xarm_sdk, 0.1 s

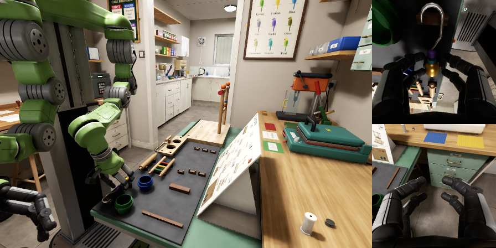R 471 -402 186, 77 28 -57, 34 -94 0, 30, tips 18 -23 147, 18 23 146, -18 22 146, -18 -22 147. L 329 -100 40, 3 34 -94, -99 -10 -7, 34, tips 18 25 147, 18 -25 146, -18 -25 147, -18 25 146. Base. Camera 775 -465 462, -42 85 -33, 89 45 3
right.set_servo_cartesian([470.6, -401.5, 186.2, -179.8, -55.0, 19.9])
right.set_gripper_position(200)
right.move_thumb(18.2, -22.6, 146.5)
right.move_index(18.4, 23.0, 146.4)
right.move_middle(-18.4, 22.5, 146.4)
right.move_ring(-18.4, -22.4, 146.5)
left.set_servo_cartesian([328.8, -100.3, 40.4, -176.0, 19.8, -82.7])
left.set_gripper_position(230)
left.move_thumb(18.3, 25.0, 146.7)
left.move_index(18.4, -25.1, 146.2)
left.move_middle(-18.4, -24.7, 146.8)
left.move_ring(-18.4, 24.6, 146.4)
base.move(0.0, 0.0, 0.0)

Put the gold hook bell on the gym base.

right.set_servo_cartesian([470.6, -401.6, 186.1, -179.8, -55.0, 19.8])
right.set_gripper_position(202)
right.move_index(18.4, 23.3, 146.5)
right.move_middle(-18.4, 22.7, 146.4)
right.move_ring(-18.4, -22.4, 146.4)
left.set_servo_cartesian([328.6, -100.4, 40.4, -176.0, 19.8, -82.7])
left.set_gripper_position(112)
left.move_thumb(18.3, 11.5, 145.7)
left.move_index(18.4, -16.6, 145.2)
left.move_middle(-18.4, -24.6, 146.7)
left.move_ring(-18.4, 24.7, 146.3)
